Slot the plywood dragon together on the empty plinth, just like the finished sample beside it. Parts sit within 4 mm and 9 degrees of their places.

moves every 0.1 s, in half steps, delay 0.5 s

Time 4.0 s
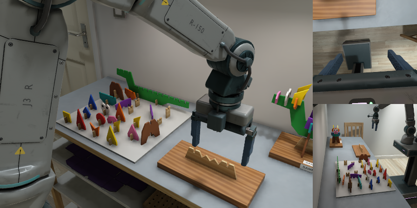C529 R537602374500600500581500441110e472500334

hold
B498500504
B491500514
B482500528
R497498499 B472499544
B465498557
R498500501 B458497567
B454497572
R497500499 B450496576
B449496579
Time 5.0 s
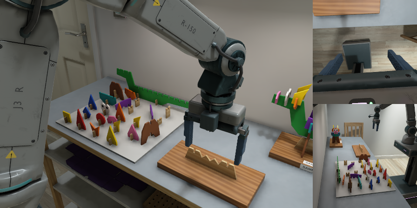C529 R529602375500600500585500447110e466500331

B449496579
B452496574
B455497568
B461497559
B468498548
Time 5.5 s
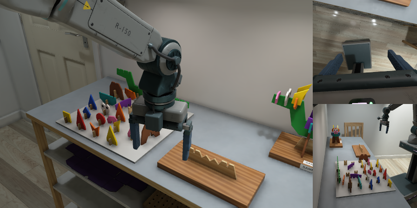C529 R496602375500600500596500471110e447500316

R503500501 B476499537
B485499521
B495499510
R503502501 B506499509
B516500519
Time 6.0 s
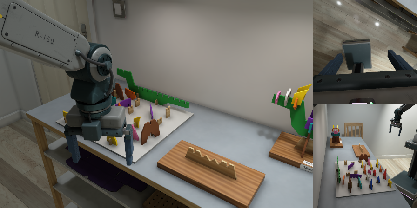C529 R467602367500600500600500494110e433500298

B527500536
R497500503 B537501551
B546502561
R497500503 B553503571
B560504578
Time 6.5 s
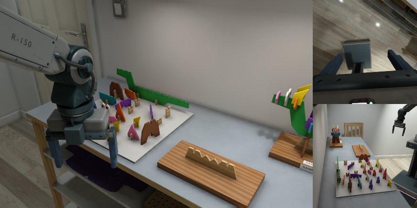C529 R462602368500600500600500498110e431500297

B564505583
B567506585
B568506586
B567506583
B564506579
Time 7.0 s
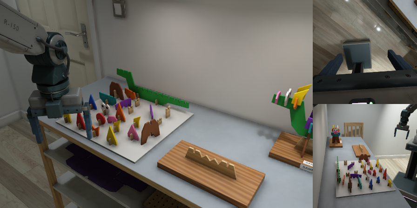C529 R436602397500600500598500519110e421500322

B559505573
B553505563
B545504552
B537503541
B526502527
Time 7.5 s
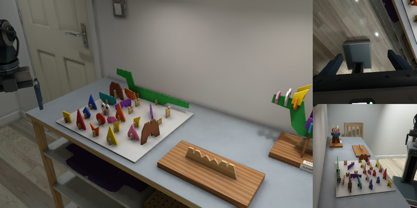C529 R390602429500600500588500547110e398500353

R504500498 B515502515
R506500499 B506502504
B503502495
B505501487
R498500501 B509501478
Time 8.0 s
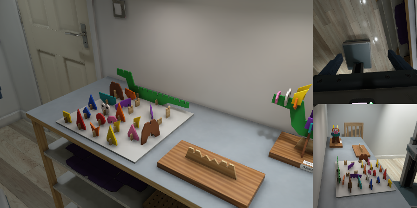C529 R357602442500600499578500562110e378500368

B513501468
R501500502 B517501458
B520501448
B523500438
B526499429
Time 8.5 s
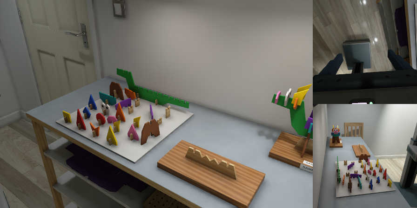C529 R358602445500600500580500560110e377500371

R502500499 B528499421
B530498416
B532498410
R503500501 B535497406
B536497403
